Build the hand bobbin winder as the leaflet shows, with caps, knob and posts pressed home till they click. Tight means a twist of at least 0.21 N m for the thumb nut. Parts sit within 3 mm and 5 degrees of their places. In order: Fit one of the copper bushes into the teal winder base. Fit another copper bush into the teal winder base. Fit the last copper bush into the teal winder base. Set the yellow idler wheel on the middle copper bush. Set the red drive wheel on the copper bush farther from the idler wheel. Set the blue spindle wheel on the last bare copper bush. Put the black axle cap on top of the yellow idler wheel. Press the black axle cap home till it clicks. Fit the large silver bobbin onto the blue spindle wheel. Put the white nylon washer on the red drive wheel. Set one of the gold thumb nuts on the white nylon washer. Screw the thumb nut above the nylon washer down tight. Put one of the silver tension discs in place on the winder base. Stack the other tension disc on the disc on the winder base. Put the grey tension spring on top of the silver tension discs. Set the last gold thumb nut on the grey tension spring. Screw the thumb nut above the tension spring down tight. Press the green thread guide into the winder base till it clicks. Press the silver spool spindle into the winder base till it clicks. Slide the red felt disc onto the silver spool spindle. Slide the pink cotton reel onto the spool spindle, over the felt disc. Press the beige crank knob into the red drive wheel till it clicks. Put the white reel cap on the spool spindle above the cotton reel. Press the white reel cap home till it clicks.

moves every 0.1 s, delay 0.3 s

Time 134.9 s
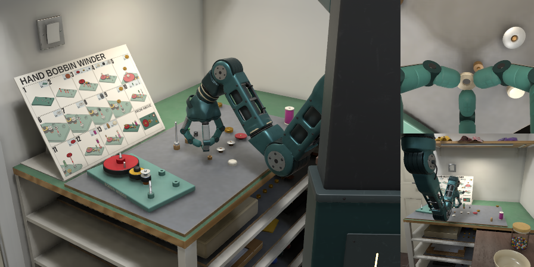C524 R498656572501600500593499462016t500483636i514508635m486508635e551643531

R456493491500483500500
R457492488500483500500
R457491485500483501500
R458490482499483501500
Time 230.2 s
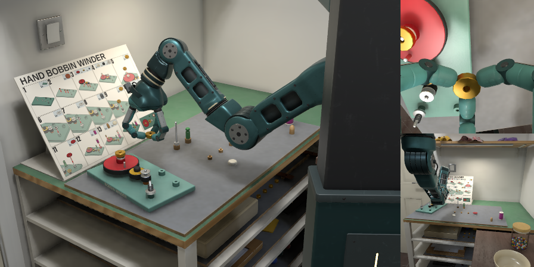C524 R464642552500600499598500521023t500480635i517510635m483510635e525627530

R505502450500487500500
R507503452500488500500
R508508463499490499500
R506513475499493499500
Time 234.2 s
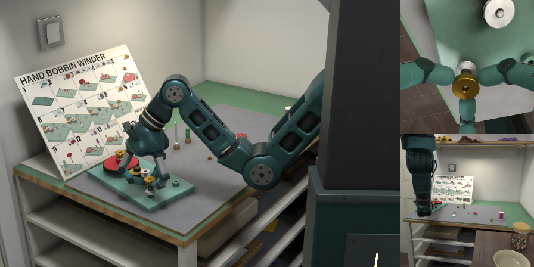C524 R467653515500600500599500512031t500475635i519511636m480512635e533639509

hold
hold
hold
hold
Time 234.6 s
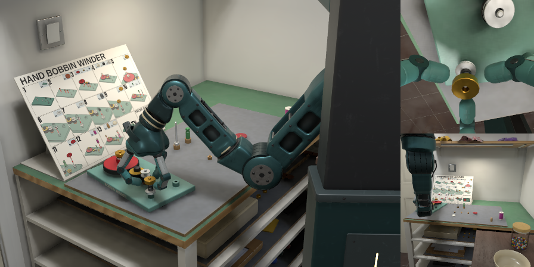C524 R467653515500600500599500512041t500471636i525514637m475515636e533639509

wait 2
R499499499500499500500
R497499493500493500500
R499499487500487500500
R511499487500485500500
R522499493500484500500
R515500509500484500500i498499499
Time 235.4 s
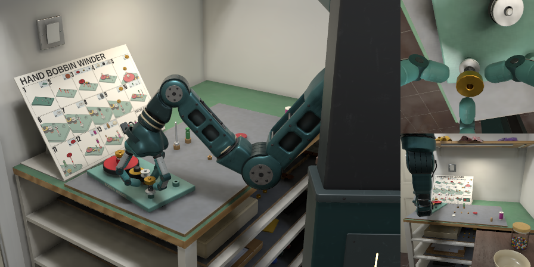C524 R467652512500600500598500522042t500471636i526515637m475515636e532638509

R499500524500484500500
R486500530499485499500
R481501529500486499500
R482501509500485500500t500505498
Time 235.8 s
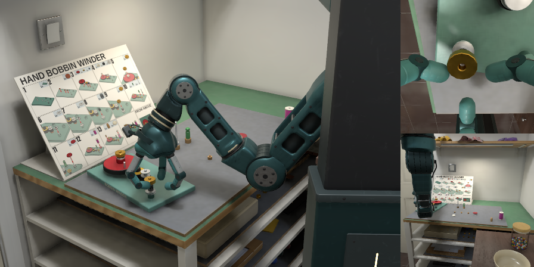C524 R472652513500600500591500542042t500470637i525515637m475515636e535640510

R484499484500485501500t500502499
R487499470500491501500
R491499468t500499500
R505501482m505497498
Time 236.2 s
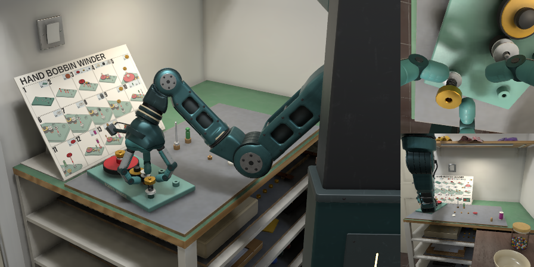C524 R464652520501600500579500562042t500471636i525515637m474515636e529635516

R522501497
R531500507m501500500
R532500509
R514499513i495497498
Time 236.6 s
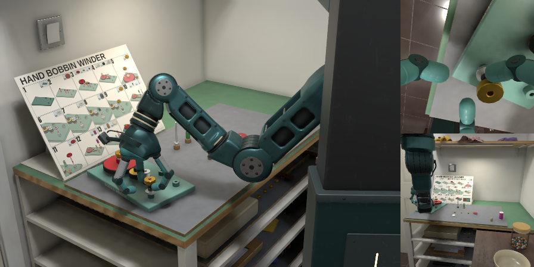C524 R465652510499600501575500566044t500470636i528516638m475515636e530636512

R492500520500500499500i498499499
R479501524
R476501524t500503500
R482501506t500505499i501500500
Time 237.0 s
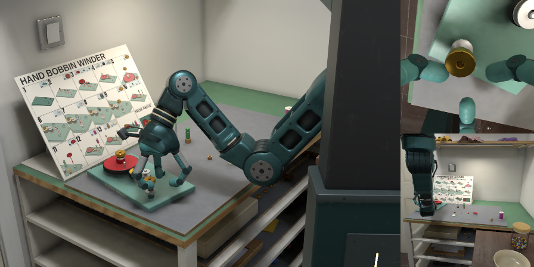C524 R472652515500600499575501567043t500468637i525514636m475515637e533638514

R487500484
R491499470
R492499467
R505501481m505497498
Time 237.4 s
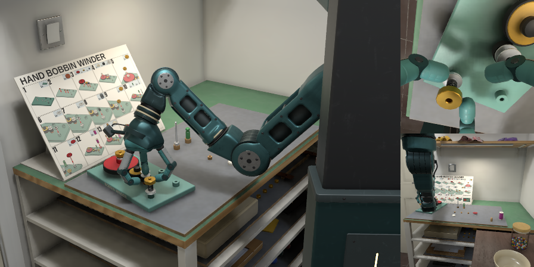C524 R464653519501600500575499566043t500471637i525515636m472516637e528634516

R522501497t500499500m502499499
R531500507
R532500509i496498499
R514499513i495497499
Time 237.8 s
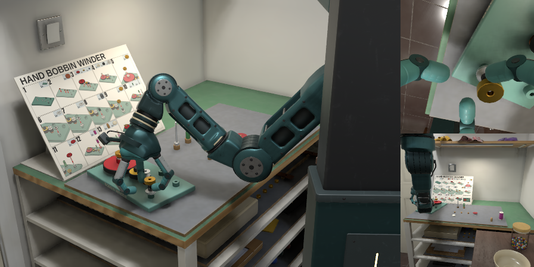C524 R465652510500600500575500566044t500471637i529517637m475514636e530636512

R492500520i498499500
R479501524
R476501524t500503499
R482501506t500506498
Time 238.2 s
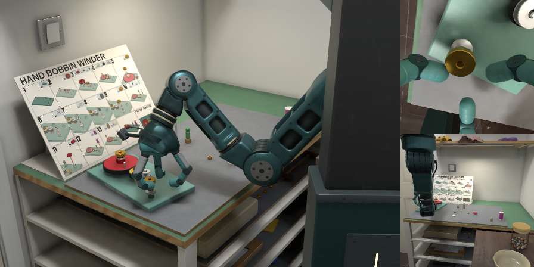C524 R472652515500600499575500567043t500468637i525514636m475514636e533638514

R487500484t500502499
R490499471
R492499468
R504500480
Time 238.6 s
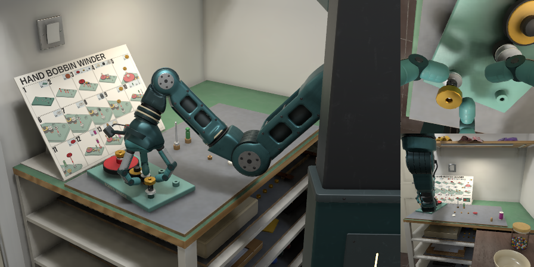C524 R464653519501600500575499566043t500471636i525514637m473516637e528634516

R521501496
R531500507
R533501509
R515500513i495497498
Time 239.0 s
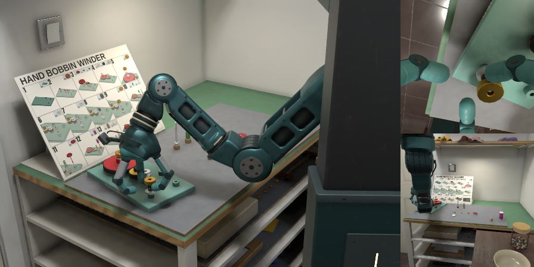C524 R465652510500600500575500566044t500471636i528516638m475515636e530636512

R492500520i498499499
R479501524
R476501525t500502500
R482501507t500505499i501500500
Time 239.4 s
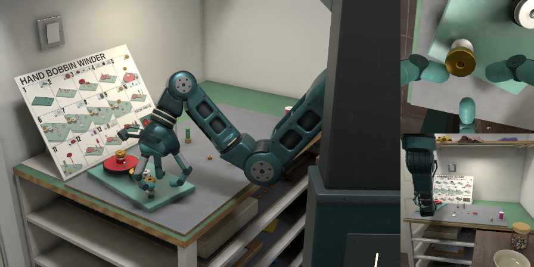C524 R472652515500600499575500567043t500469637i525514636m475515636e533638514

R487499484t500502500
R490498470
R492499468t500499500
R505501481
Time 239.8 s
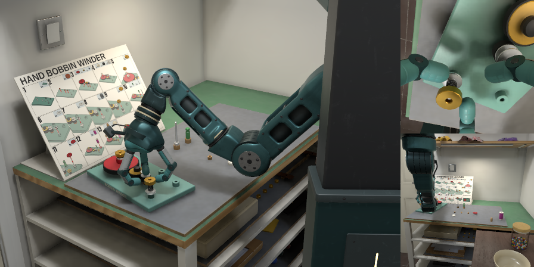C524 R464653519501600500575499566043t500471636i525515636m473516637e528634516

R522501497
R531500507
R532500509i496498499
R513499513i495497498
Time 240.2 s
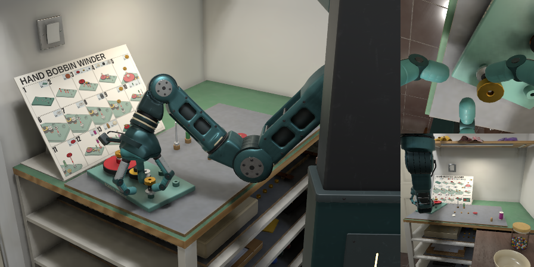C524 R465653510500600500575500566045t500470637i529517638m475515636e530636512

R492500520i498499499
R479501523
R476501524t500503499
R482501507
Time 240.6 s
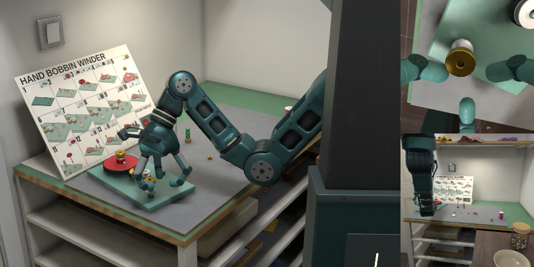C524 R472652515500600499575500567043t500468637i525514636m475515636e533638514

R487500484
R490499470
R492499467
R505501481
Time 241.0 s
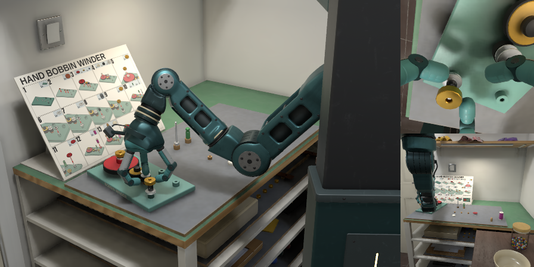C524 R464653519501600500575499566043t500471636i525514636m473516637e528634516

R522501497
R531499507
R533500508i497498499
R514500513i495497499
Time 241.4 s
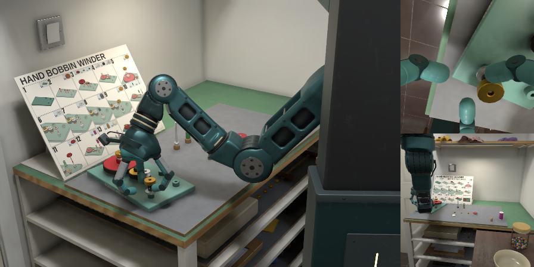C524 R464653510500600500575500566042t500471636i526515636m475515636e528635511

R492500520i498499500
R479501524
R476501524
R480501507i501500500
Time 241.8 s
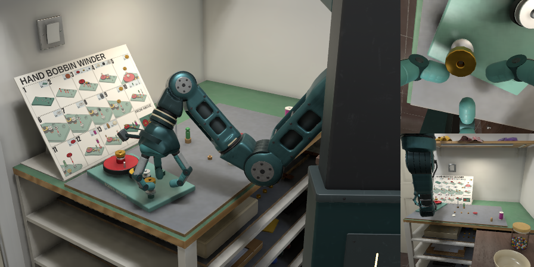C524 R472653515500600499575500567043t500469637i525514636m475515636e533638514

R486499487
R501499481
R512499483
R510501492
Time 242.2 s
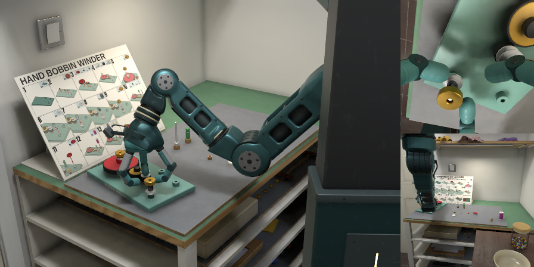C524 R464653520501600500575500566042t500471636i525514636m474515636e529634517

R504501499
hold
hold
R502498493
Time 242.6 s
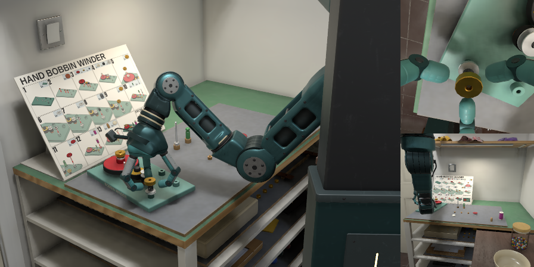C524 R467653514500600500575500566042t500471636i525515636m475515636e530636514

R504498487
R514499492
R522500502
R511500512i497498499
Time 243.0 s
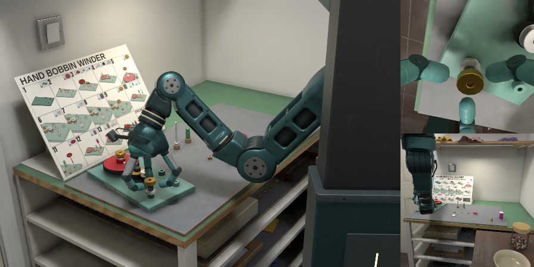C524 R468653512500600500575500566043t500471636i527515637m475515636e531637513

R493499521
R481500523
R477501524
R481501507
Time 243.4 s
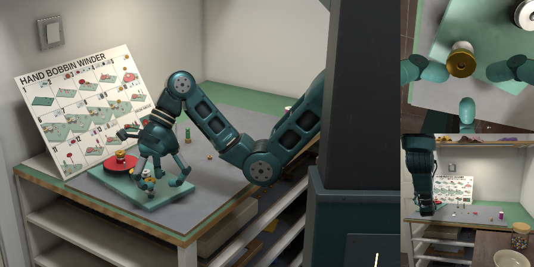C524 R472652515500600499575500567044t500468637i526515636m475515636e533638514

R486499485
R490499471
R493499467
R505500480
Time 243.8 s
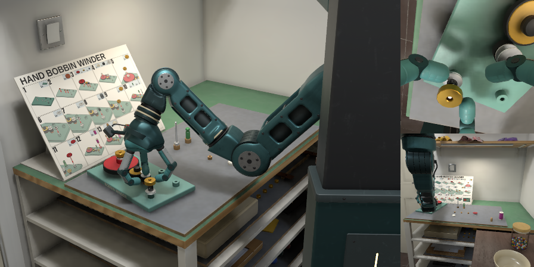C524 R464653519501600500575499566043t500471636i525515636m472516637e528634516

R521501496
R530500507
R533501509
R515500513i495497498
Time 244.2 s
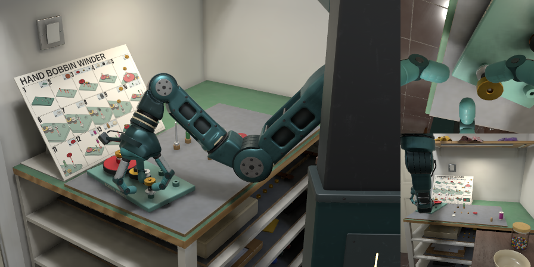C524 R465652510500600501575500566044t500471636i529517637m475515636e530636512

R492500520
R479501524
R475501526t500502500i500500501
R481501508t500505499
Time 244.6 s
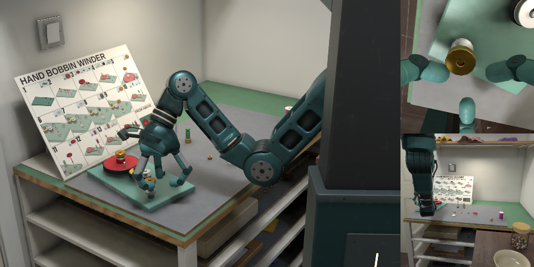C524 R472652515500600499574501567043t500469637i525514636m475515636e533638514

R487499485i501500500
R491499470t500501500
R492499467t500499500
R505500480t500499500
